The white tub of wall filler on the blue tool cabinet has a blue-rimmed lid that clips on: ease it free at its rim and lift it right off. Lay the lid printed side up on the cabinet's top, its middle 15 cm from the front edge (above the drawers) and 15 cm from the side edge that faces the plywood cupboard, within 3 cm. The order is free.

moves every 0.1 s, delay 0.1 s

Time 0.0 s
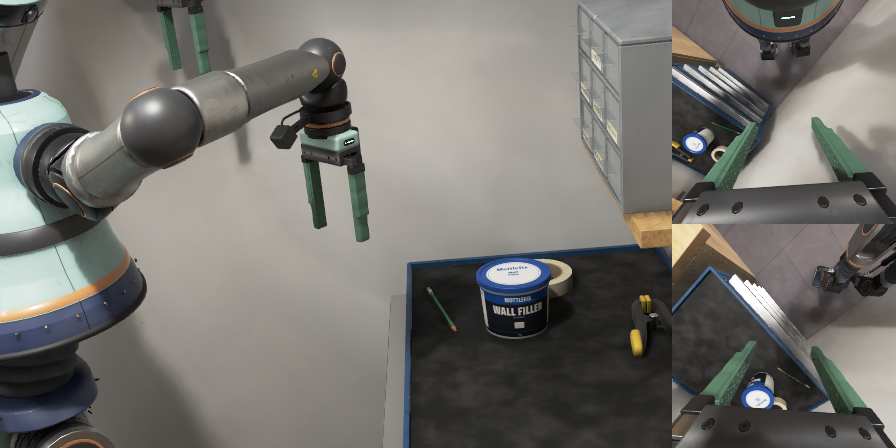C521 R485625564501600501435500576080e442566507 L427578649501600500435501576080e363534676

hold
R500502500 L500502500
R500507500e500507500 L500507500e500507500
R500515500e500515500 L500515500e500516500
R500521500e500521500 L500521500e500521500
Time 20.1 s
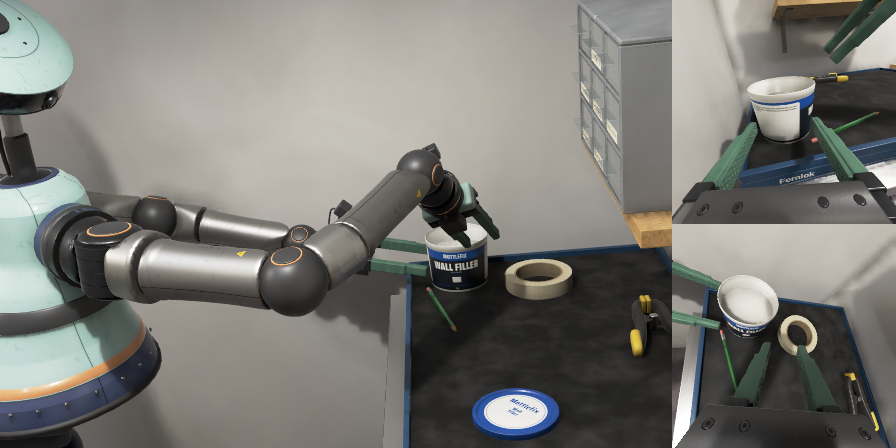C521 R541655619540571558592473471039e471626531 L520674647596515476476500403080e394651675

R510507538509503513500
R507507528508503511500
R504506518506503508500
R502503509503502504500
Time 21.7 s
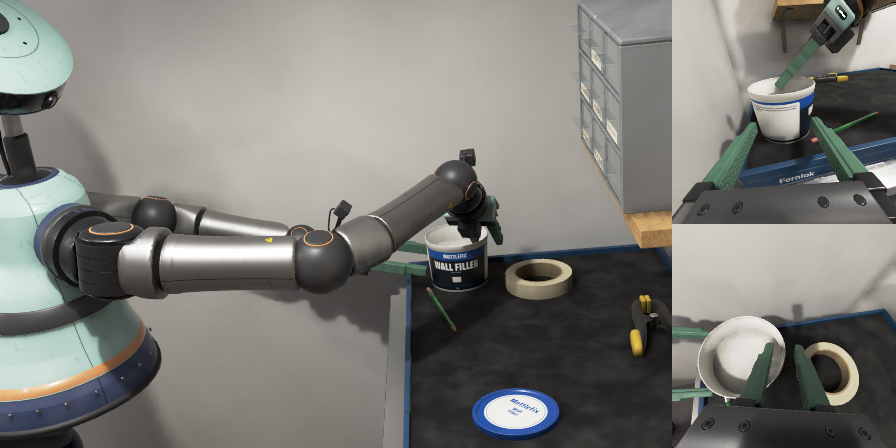C521 R546666642526570567593500463031e477631554 L520674647596515476476500403080e394651675

R500500500500500500476
R500500500
hold
hold
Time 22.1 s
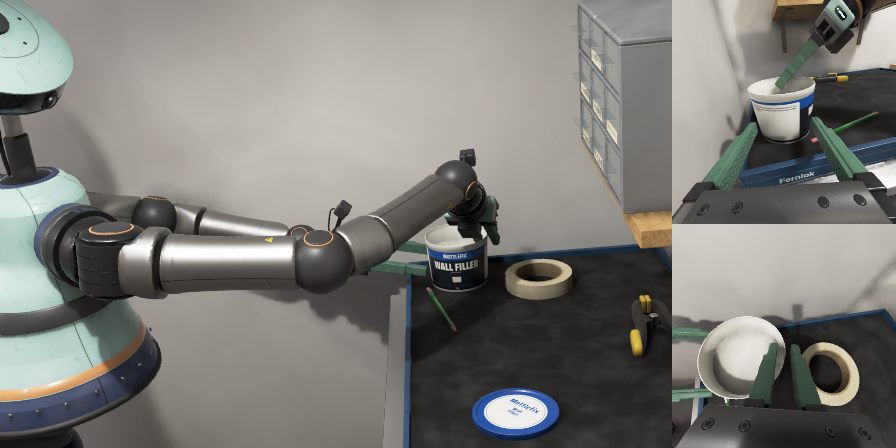C521 R546666642526570567593500463015e477631554 L520674647596515476476500403080e394651675

hold
hold
hold
R500500500500500500497
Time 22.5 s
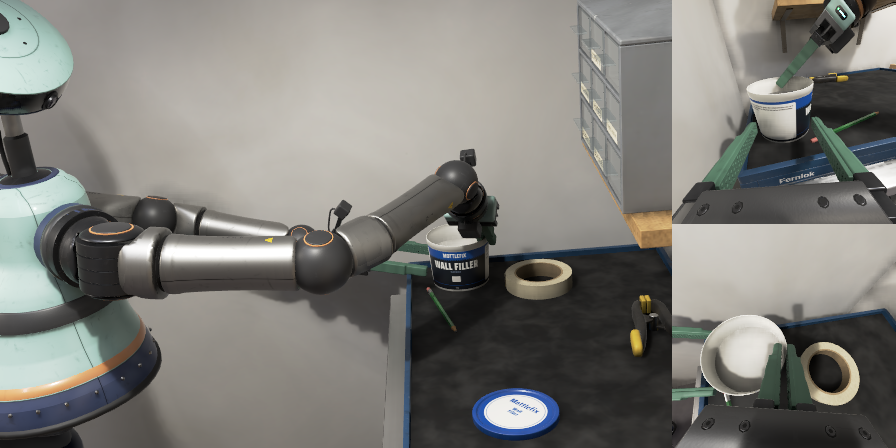C521 R546666641526570567593500464007e477631554 L520674647596515476476500403080e394651675

hold
hold
R500500500500500499500
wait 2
R500500495
R501500488
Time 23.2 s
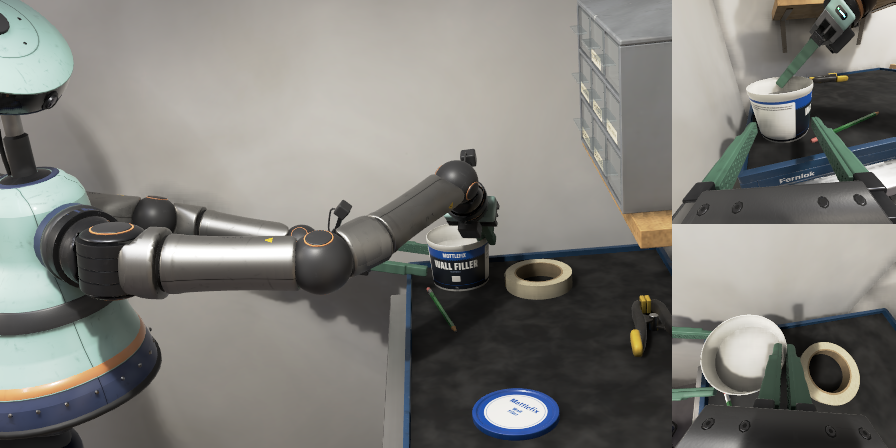C521 R546666641526570567593500464006e477631554 L520674647596515476476500403080e394651675

R502500479
R503500472
R504500465
R505500462
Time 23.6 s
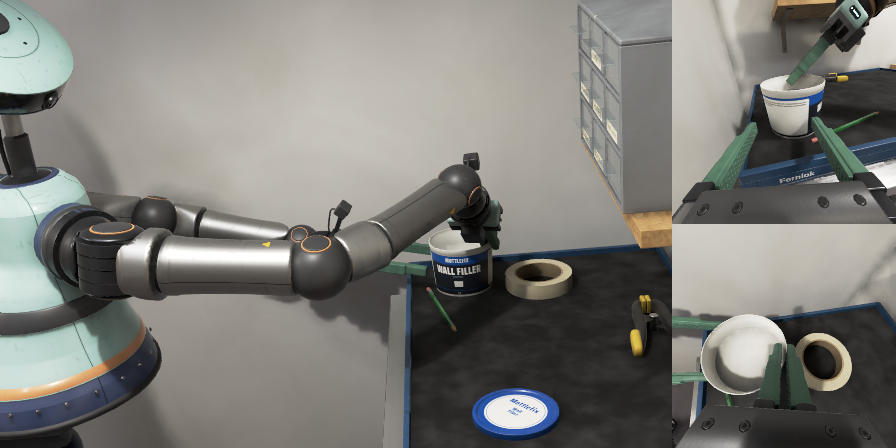C521 R546666634526570567593500463007e476632548 L520674647596515476476500403080e394651675

R507500459
R508501459
R510501460
R512501460
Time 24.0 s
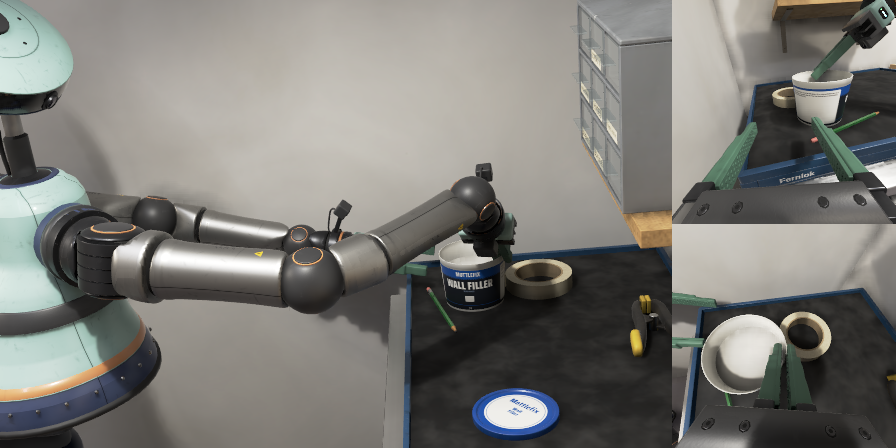C521 R550666618526569567593500463007e474632540 L520674647596515476476500403080e394651675

R514501460
R515501461e501494499
R515501465e503496504
R514501472e503496507
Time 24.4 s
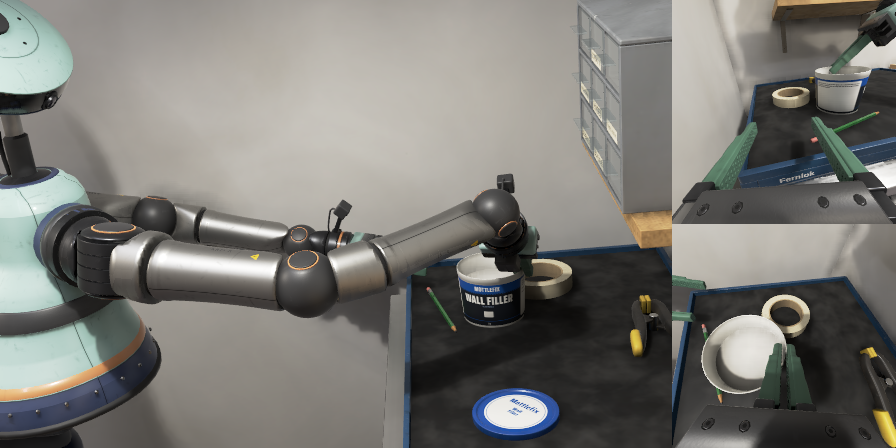C521 R556665600526569567593500464006e474631538 L520674647596515476476500403080e394651675

R511501479e505497509
R509502484
R505502492
R503502496499500500506
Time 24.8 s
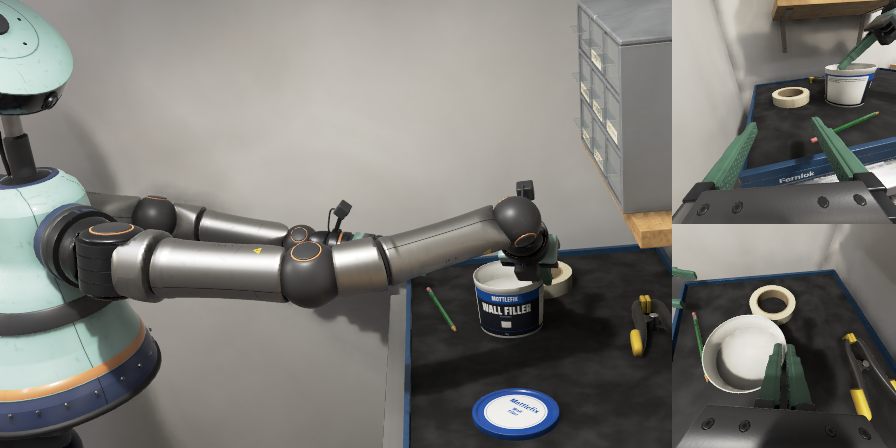C521 R560665593526569567593500464006e475630541 L520674647596515476476500403080e394651675

hold
hold
hold
hold
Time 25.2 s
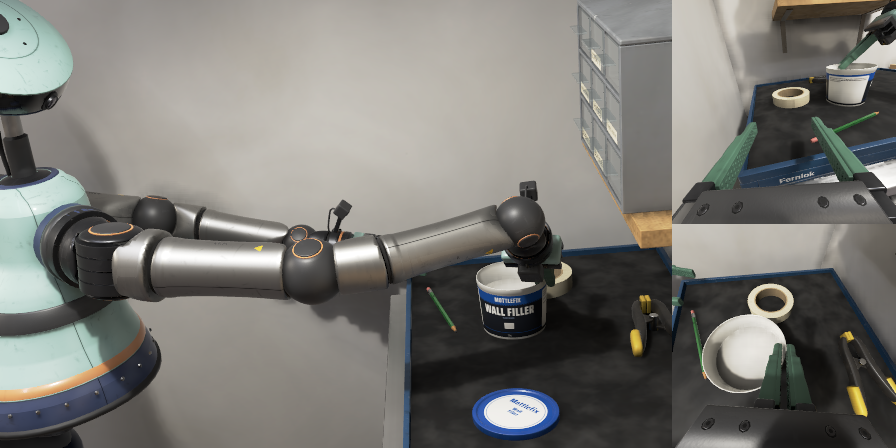C521 R561665593526569567593500464006e475629543 L520674647596515476476500403080e394651675

R500502500500501500512
hold
hold
R500499501
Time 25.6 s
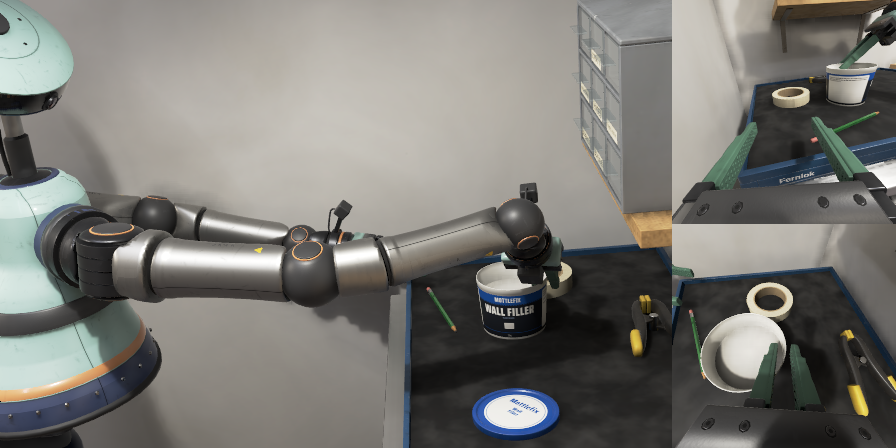C521 R561666592526570567593500463018e475630542 L520674647596515476476500403080e394651675

R500496499500499499506
R499490497
R496481492500500500510
R493472486
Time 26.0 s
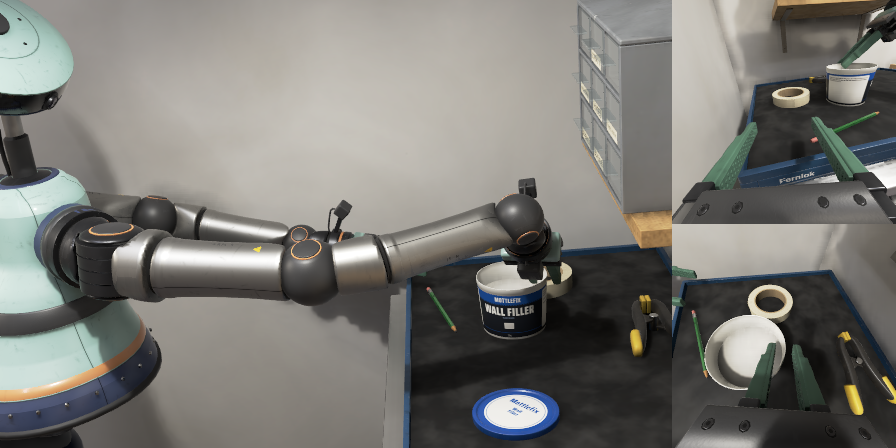C521 R561663591526569567593500464028e475629541 L520674647596515476476500403080e394651675

R491469478500500500540
R489472474500500500540
R491481479500500500537
R495491490
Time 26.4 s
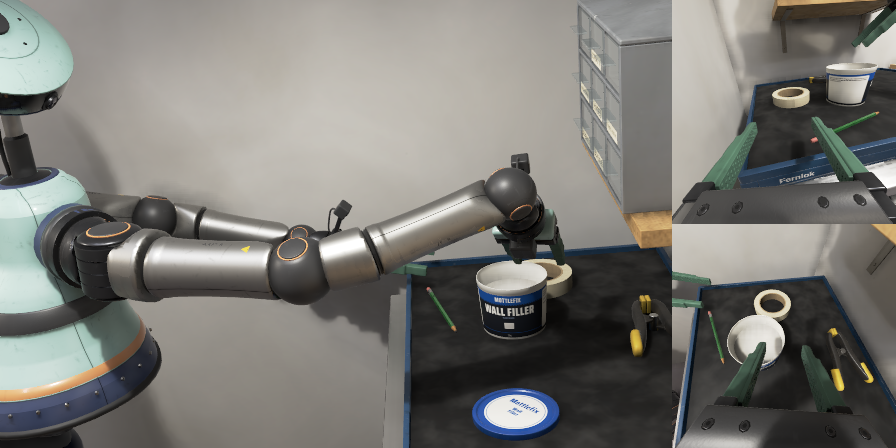C521 R557651582527569567593500463056e472625534 L520674647596515476476500403080e394651675

hold
hold
hold
hold
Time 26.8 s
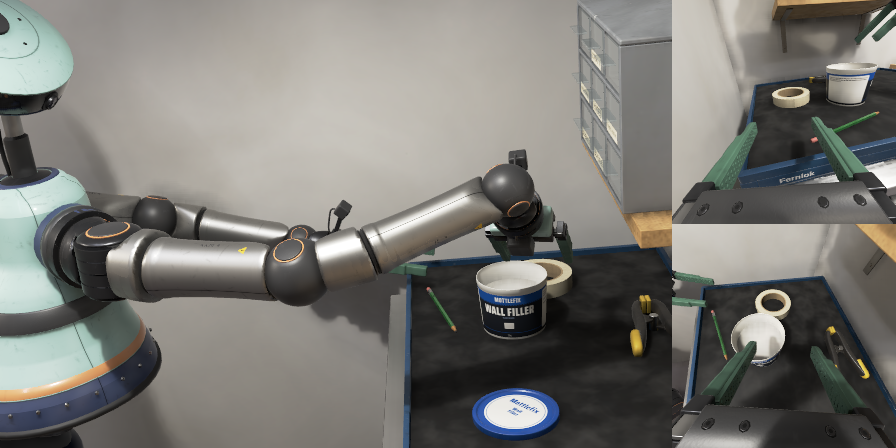C521 R556649580526569567593500464080e471625532 L520674647596515476476500403080e394651675

hold
hold
hold
hold
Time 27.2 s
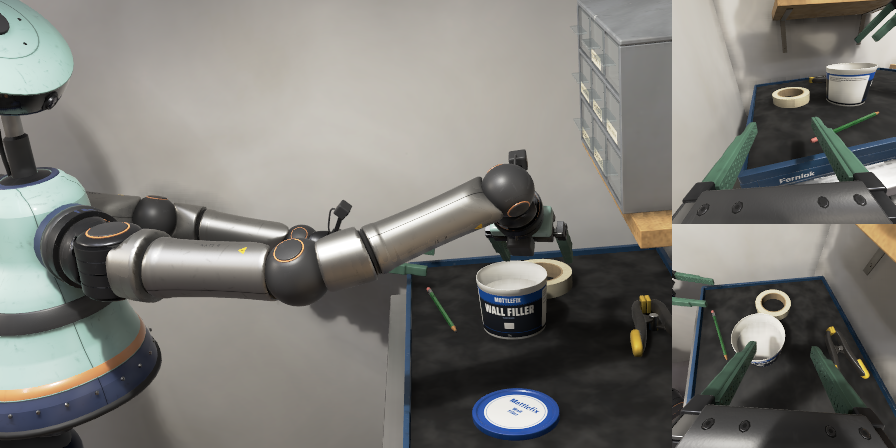C521 R556649580526569567593500464080e471625533 L520674647596515476476500403080e394651675

hold
hold
hold
hold
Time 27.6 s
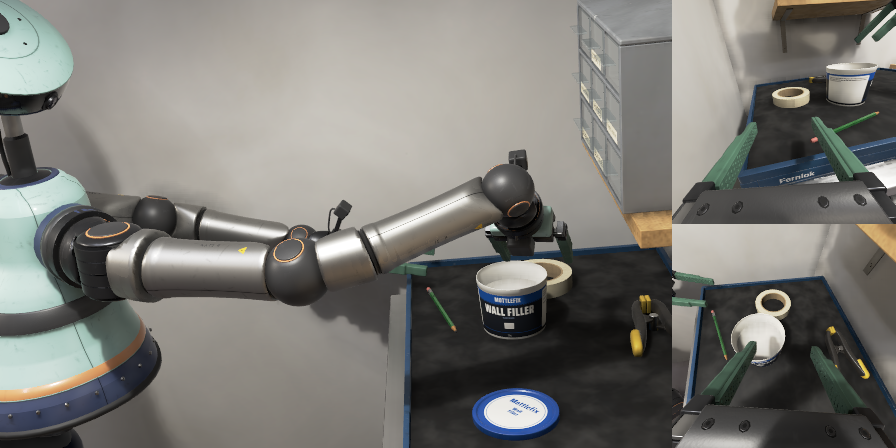C521 R556649580526569567593500464080e471625533 L520674647596515476476500403080e394651675

done
